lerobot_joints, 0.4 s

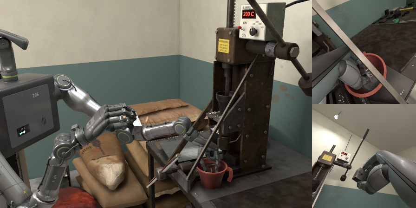R joints 33 0 123 32 -41 6, 681 -49 459, 71 68 -18, 31 -8 95, 33, tips 18 26 148, 24 78 149, 4 77 149, -15 76 144, -32 74 129. L joints 47 21 64 12 -67 30, 891 340 93, 17 -17 -97, -93 -36 -10, 18, tips 16 -31 148, 17 -82 149, 8 -53 75, -12 -51 66, -26 -50 61. Torso joints 651. Camera 1165 -909 817, -39 87 -30, 92 40 -3
{"right_j1.pos": 33.4, "right_j2.pos": 0.1, "right_j3.pos": 123.5, "right_j4.pos": 31.7, "right_j5.pos": -41.1, "right_j6.pos": 5.6, "right_grip.pos": 29, "right_thumb_x.pos": 17.9, "right_thumb_y.pos": 26.5, "right_thumb_z.pos": 148.1, "right_index_x.pos": 24.2, "right_index_y.pos": 77.9, "right_index_z.pos": 149.2, "right_middle_x.pos": 4.3, "right_middle_y.pos": 77.3, "right_middle_z.pos": 148.8, "right_ring_x.pos": -15.3, "right_ring_y.pos": 76.4, "right_ring_z.pos": 144.5, "right_little_x.pos": -32.3, "right_little_y.pos": 74.2, "right_little_z.pos": 129.4, "left_j1.pos": 47.2, "left_j2.pos": 20.5, "left_j3.pos": 63.6, "left_j4.pos": 12.1, "left_j5.pos": -66.5, "left_j6.pos": 29.9, "left_grip.pos": 16, "left_thumb_x.pos": 16.5, "left_thumb_y.pos": -31.1, "left_thumb_z.pos": 147.9, "left_index_x.pos": 17.3, "left_index_y.pos": -81.5, "left_index_z.pos": 149.3, "left_middle_x.pos": 7.8, "left_middle_y.pos": -53.1, "left_middle_z.pos": 74.9, "left_ring_x.pos": -11.9, "left_ring_y.pos": -51.3, "left_ring_z.pos": 66.4, "left_little_x.pos": -26.4, "left_little_y.pos": -49.9, "left_little_z.pos": 60.6, "t1.pos": 650.9}

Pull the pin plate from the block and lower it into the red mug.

{"right_j1.pos": 33.4, "right_j2.pos": 0.2, "right_j3.pos": 123.6, "right_j4.pos": 31.8, "right_j5.pos": -41.2, "right_j6.pos": 5.5, "right_grip.pos": 16, "right_thumb_x.pos": 18.3, "right_thumb_y.pos": 74.4, "right_thumb_z.pos": 128.2, "right_index_x.pos": 23.5, "right_index_y.pos": 54.2, "right_index_z.pos": 140.4, "right_middle_x.pos": 4.8, "right_middle_y.pos": 67.6, "right_middle_z.pos": 145.2, "right_ring_x.pos": -15.0, "right_ring_y.pos": 72.2, "right_ring_z.pos": 143.2, "right_little_x.pos": -32.0, "right_little_y.pos": 74.0, "right_little_z.pos": 129.2, "left_j1.pos": 46.7, "left_j2.pos": 20.3, "left_j3.pos": 63.1, "left_j4.pos": 11.8, "left_j5.pos": -65.5, "left_j6.pos": 29.4, "left_grip.pos": 3, "left_thumb_x.pos": 21.6, "left_thumb_y.pos": -75.6, "left_thumb_z.pos": 129.1, "left_index_x.pos": 26.1, "left_index_y.pos": -36.0, "left_index_z.pos": 128.5, "left_middle_x.pos": 7.8, "left_middle_y.pos": -53.1, "left_middle_z.pos": 74.8, "left_ring_x.pos": -12.1, "left_ring_y.pos": -51.6, "left_ring_z.pos": 66.1, "left_little_x.pos": -26.0, "left_little_y.pos": -49.9, "left_little_z.pos": 60.8, "t1.pos": 651.3}
